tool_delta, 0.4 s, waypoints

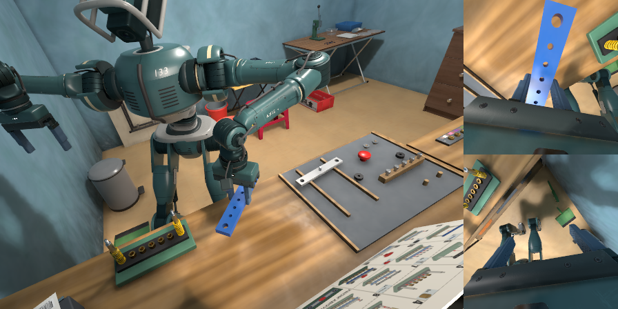R -577 312 538, 0 100 0, -100 0 7, 110. L -39 481 435, 0 100 -1, -91 1 41, 40. Base. Camera 623, -8 60 80, 99 13 0

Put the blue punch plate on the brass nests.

R500500500 L589620475499501540490 B500500500
